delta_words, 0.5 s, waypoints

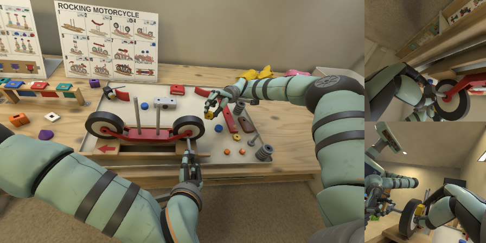R 130 328 348, -47 49 -73, -70 -71 -2, 12, tips 13 22 105, 13 56 105, 6 38 53. L 68 362 209, -3 -5 100, -62 -78 -5, 10, tips 13 -23 104, 14 -54 105, 5 -38 53. Base. Head -25 31. Camera 453, 9 73 68, 99 -13 0

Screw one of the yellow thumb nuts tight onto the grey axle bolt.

R left 1 up 1 near 1 close 12t502514496i502486496m500500500 L left 1 up 1 near 1 close 10t502486496i501513496m500500500 E501500
